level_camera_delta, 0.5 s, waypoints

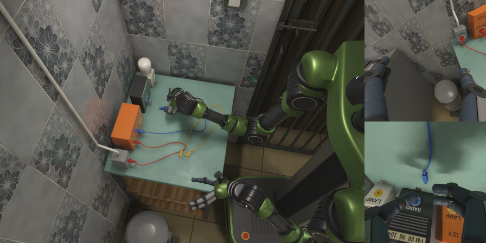R -105 1305 785, -46 87 19, -1 21 -98, 25, tips 0 -21 130, 12 20 130, -12 21 130. L 20 1175 300, -97 25 -7, 8 55 83, 126, tips 0 75 145, 12 -74 147, -12 -74 147. Base. Camera 2156, -2 89 46, 100 2 0

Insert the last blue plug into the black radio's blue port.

R480574514476497459501t500499500i500500500m500500500 L500500500500500500500 B500500500
